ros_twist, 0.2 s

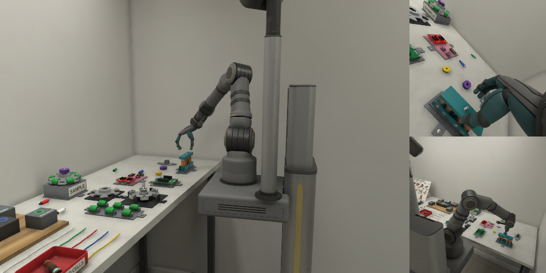R 363 -294 113, -2 4 -100, 100 -2 -2, 44, tips 13 11 104, 20 68 105, 6 67 105. Base. Camera -117 1267 436, 24 -96 -16, -97 -24 0

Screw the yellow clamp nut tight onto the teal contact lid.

twist: {linear: {x: 0.094, y: 0.118, z: 0.012}, angular: {x: -0.05, y: -0.02, z: 0.44}}
gripper: {position: 0.045}
thumb: {thumb_x: 0.000, thumb_y: 0.000, thumb_z: 0.000}
index: {index_x: 0.000, index_y: 0.000, index_z: 0.000}
middle: {middle_x: 0.000, middle_y: 0.000, middle_z: 0.000}
cmd_vel: {linear: {x: 0.000, y: 0.000}, angular: {z: 0.00}}
